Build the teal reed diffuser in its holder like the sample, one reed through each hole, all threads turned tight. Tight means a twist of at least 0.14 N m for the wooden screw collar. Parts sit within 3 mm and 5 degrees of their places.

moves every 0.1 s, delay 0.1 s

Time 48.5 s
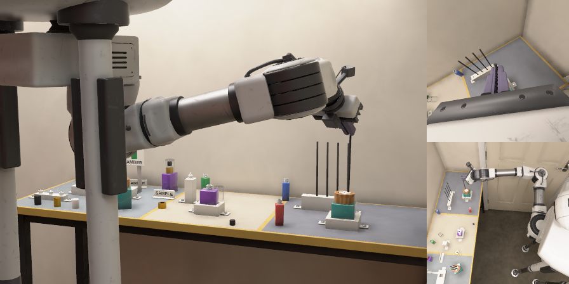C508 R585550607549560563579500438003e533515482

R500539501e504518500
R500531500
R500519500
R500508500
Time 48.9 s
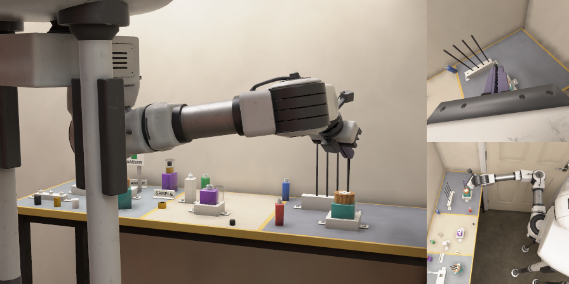C508 R585564607549560563579500438003e535523482

R499503500
hold
hold
hold
R501500500500500500525
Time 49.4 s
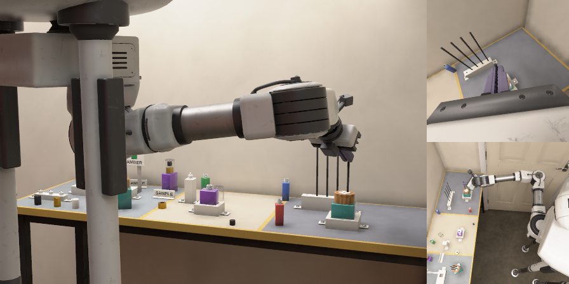C508 R585565607549560563579500438003e535524482

hold
R500500500
hold
hold
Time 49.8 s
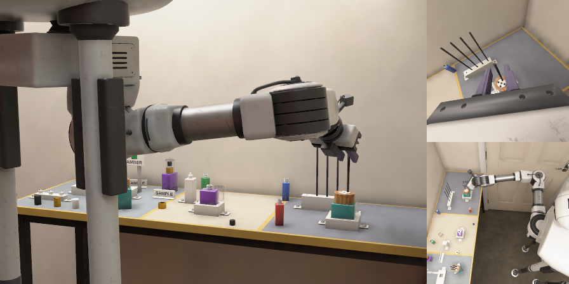C508 R585565607549560563579500438028e535524482

hold
R499497499
R494483495500501500500
R487469495500503500500
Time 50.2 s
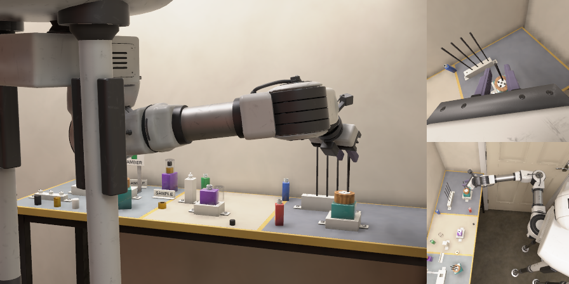C508 R585564607549560563579500438028e535524482

R484471513500508500500e501476517
R483483536499513501500e510480544
R483494550499516501500
R483499551500517500500
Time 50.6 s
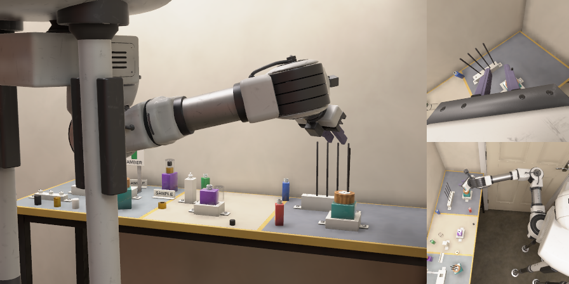C508 R578554615557561555570500428028e536516489

R483503549501517498500
R484509548501516498500
R488517545501514498500
R493523538501512498500
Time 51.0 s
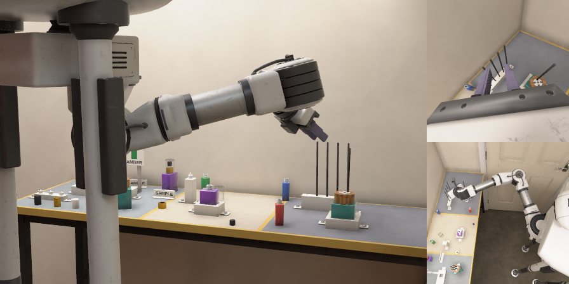C508 R571557636569559541551500414028e539515518

R501525524501507499500
R506522511
R506513502
R502504500500500500500
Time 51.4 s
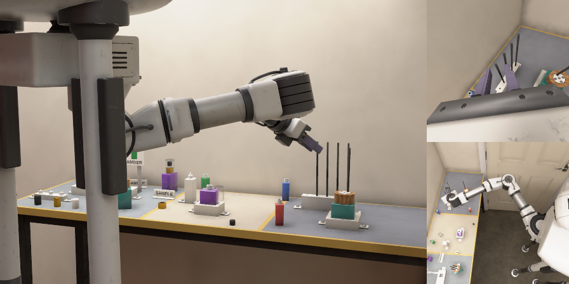C508 R571566645573558535543500410028e538521534

hold
R500500500
R500500500500500500472
hold
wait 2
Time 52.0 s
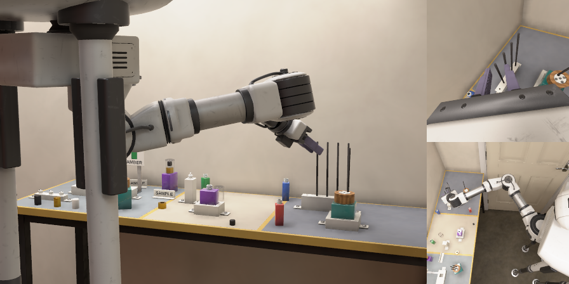C508 R572566645574558535542500409028e538522534

hold
hold
hold
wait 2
R500491500
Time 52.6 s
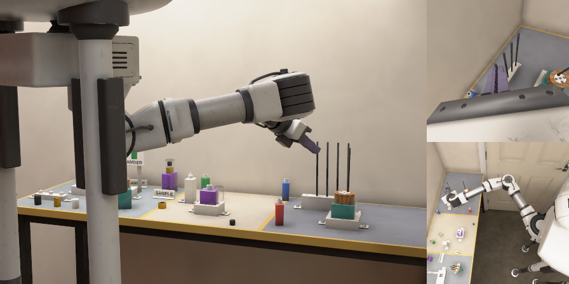C508 R572566645574558535543500409003e538522534

R500481500
R500468499e496480499
R500462496
R501468481500497500500
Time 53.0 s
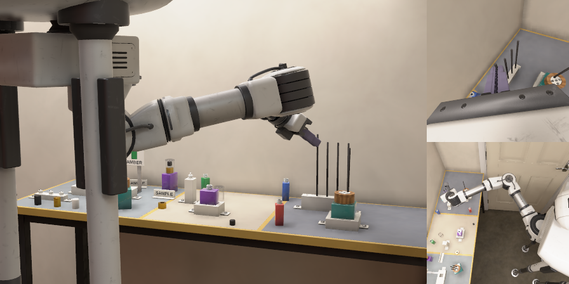C508 R572559645574558535543500409003e537518534

R503479465500495501500
R506484455499494501500
R505485453499494501500
R505485454499494501500
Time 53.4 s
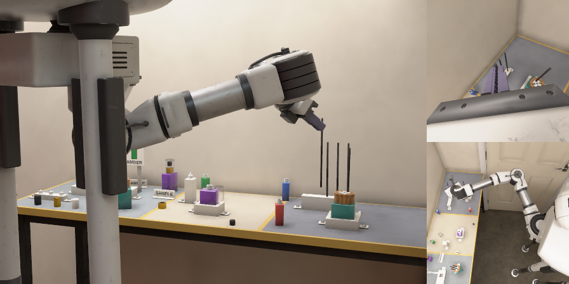C508 R573548632571559539548500412003e538511519

R505486457499494501500
R504489466499495501500
R502493476500497501500
R501496487
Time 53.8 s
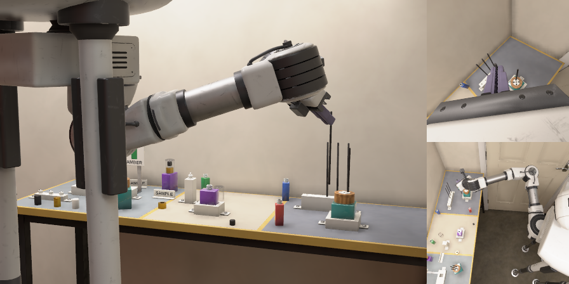C508 R575542615567560544555500417003e536509498

hold
hold
hold
R508501497
